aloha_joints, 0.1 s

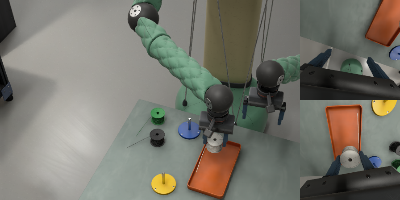R joints 63 6 -65 60 -124 94 -136, 934 81 107, -1 -1 -100, 6 -100 1, 54. L joints 34 23 -27 97 37 -116 31, 799 223 118, 0 0 -100, 0 -100 0, 110. Torso joints 789. Camera 2031 199 1414, -67 -21 -71, -26 96 -3
[0.600, 0.404, -0.475, 1.692, 0.648, -2.023, 0.542, 1.00, 1.107, 0.104, -1.133, 1.054, -2.164, 1.646, -2.377, 0.49, 0.789]

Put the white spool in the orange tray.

[0.600, 0.404, -0.476, 1.693, 0.648, -2.023, 0.542, 1.00, 1.098, 0.079, -1.151, 0.992, -2.175, 1.592, -2.398, 0.40, 0.789]
